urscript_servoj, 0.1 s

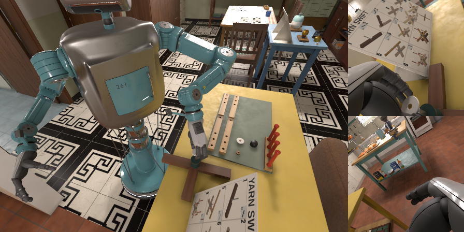R joints -52 6 47 130 76 -29 52, 243 -455 108, 83 44 -35, 35 -89 -30, 96, tips 15 -12 123, 21 106 124, 4 106 125. L joints 78 32 -88 110 40 -71 67, 492 68 121, 0 0 -100, -96 29 0, 31, tips 15 -23 125, 21 -69 126, 4 -70 126. Torso joints 362. Base. Camera 759 -207 678, -60 41 -69, 59 81 -4
servoj([-0.9153, 0.0963, 0.8289, 2.2622, 1.3274, -0.5136, 0.9066]) # right
rq_move(0) # right
set_thumb([0.015, -0.012, 0.123]) # right
set_index([0.021, 0.106, 0.124]) # right
set_middle([0.004, 0.106, 0.125]) # right
servoj([1.3638, 0.5661, -1.5422, 1.9203, 0.7050, -1.2462, 1.1743]) # left
rq_move(172) # left
set_thumb([0.015, -0.023, 0.125]) # left
set_index([0.021, -0.069, 0.126]) # left
set_middle([0.004, -0.070, 0.126]) # left
set_torso([0.362])
set_base([0.000, 0.000, 0.0000])

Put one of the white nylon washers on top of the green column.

servoj([1.3571, 0.5672, -1.5445, 1.9208, 0.6977, -1.2425, 1.1761]) # left
rq_move(178) # left
set_thumb([0.015, -0.024, 0.125]) # left
set_index([0.021, -0.067, 0.126]) # left
set_middle([0.004, -0.069, 0.126]) # left
set_base([0.000, 0.000, -0.0002])
